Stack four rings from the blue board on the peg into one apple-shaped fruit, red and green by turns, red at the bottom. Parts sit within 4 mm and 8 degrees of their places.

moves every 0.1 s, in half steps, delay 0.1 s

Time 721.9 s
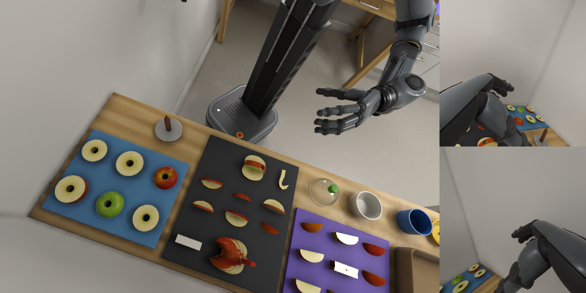C566 R474600412485545412408462496096t517487622i529606624m506607625r482607621e531598538 L578600323410539522535532588096t517513622i529394623m506393625r482393621e673594410

hold
R508500498500498500500
R518502493498496502500
R535504484496492502500
R555506475494488502500
R569508471494486504500e537520488
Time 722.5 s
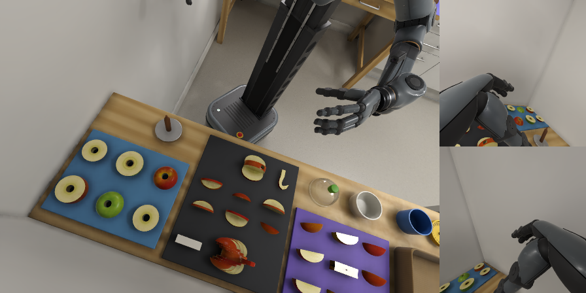C566 R479601409488543411408461493096t517487622i529606623m506607625r482607621e534600537 L578600323410539522535532588096t517513622i529394623m506393625r482393621e673594410

R573508469494484504500e543520486
R573508469494482504500e549520484
R569508471492482504500e555520479
R557506477494486502500e551516482
R539504484496490502500e541510484
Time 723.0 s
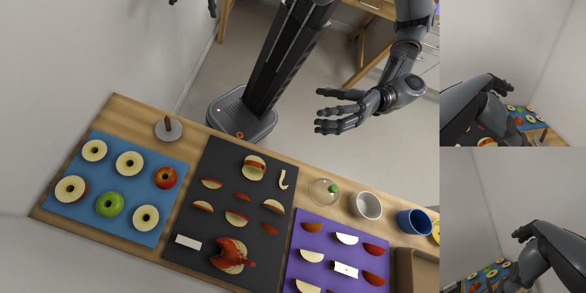C566 R498603401499538407412456483096t517487622i529606623m506607625r482607621e547606532 L578600323410539522535532588096t517513622i529394623m506393625r482393621e673594410

R522504491e524504491
Re508502496
R500500500500498498500
hold
hold
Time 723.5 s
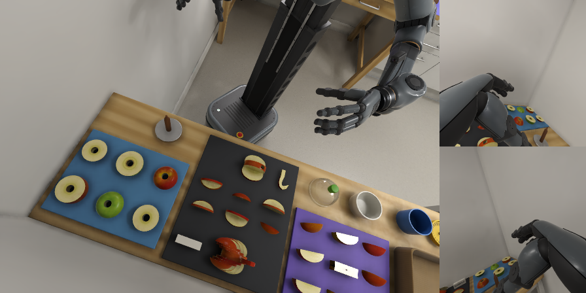C566 R502603399503537407412456480096t517487622i529606623m506607625r482607621e552607530 L578600323410539522535532588096t517513622i529394623m506393625r482393621e673594409

hold
hold
Lr501511501
Lr504542495
Lr505562468
Lr503550450
